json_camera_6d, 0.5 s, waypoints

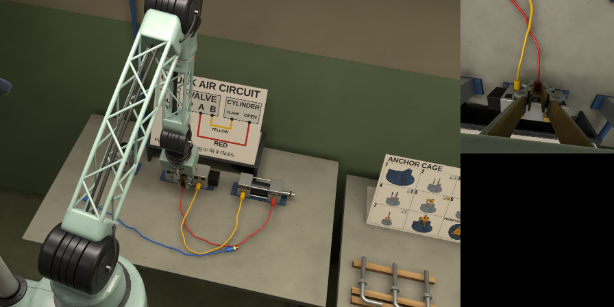R -178 109 1849, -1 46 89, -98 -20 9, 15. Base. Camera 1563, 5 -64 -77
{"arm": {"position": [-0.178, 0.109, 1.849], "rotation": [-0.217, 0.864, -0.455, -0.976, -0.195, 0.094], "gripper": 0.015}, "base": [0.000, 0.000, 0.000]}

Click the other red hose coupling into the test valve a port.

{"arm": {"position": [-0.178, 0.111, 1.848], "rotation": [-0.213, 0.872, -0.440, -0.977, -0.192, 0.092], "gripper": 0.015}, "base": [0.000, 0.000, 0.001]}
